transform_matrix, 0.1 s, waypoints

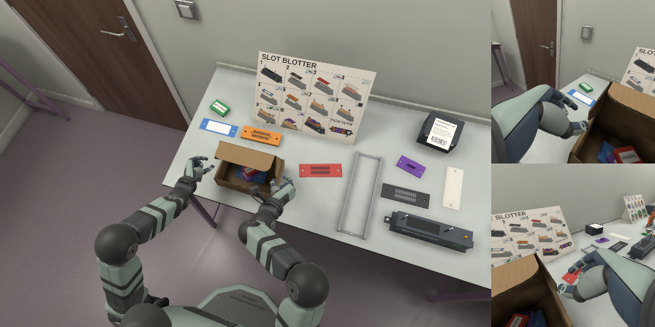R 585 -59 179, 66 45 -60, 56 -83 -1, 14, tips 13 21 104, 13 59 105, 6 36 62, -8 34 55. L 578 201 163, 67 -48 -57, -56 -83 4, 15, tips 12 -20 105, 13 -59 105, 5 -36 62, -8 -34 55. Base. Camera 219 -181 1184, 35 23 -91, 33 -94 -11
right matrix: 0.501 0.561 0.659 0.585 0.329 -0.828 0.455 -0.059 0.801 -0.011 -0.599 0.179; gripper: 0.014; thumb: 0.013 0.021 0.104; index: 0.013 0.059 0.105; middle: 0.006 0.036 0.062; ring: -0.008 0.034 0.055
left matrix: 0.495 -0.558 0.666 0.578 -0.292 -0.829 -0.477 0.201 0.818 0.042 -0.573 0.163; gripper: 0.015; thumb: 0.012 -0.020 0.105; index: 0.013 -0.059 0.105; middle: 0.005 -0.036 0.062; ring: -0.008 -0.034 0.055
base: 0.000 0.000 0.000

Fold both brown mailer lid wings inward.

right matrix: 0.501 0.561 0.659 0.587 0.331 -0.828 0.453 -0.060 0.799 -0.009 -0.601 0.179; thumb: 0.013 0.020 0.105
left matrix: 0.500 -0.566 0.656 0.588 -0.329 -0.825 -0.460 0.209 0.801 0.014 -0.598 0.178; gripper: 0.014; index: 0.012 -0.059 0.105; middle: 0.005 -0.037 0.061; ring: -0.008 -0.034 0.054
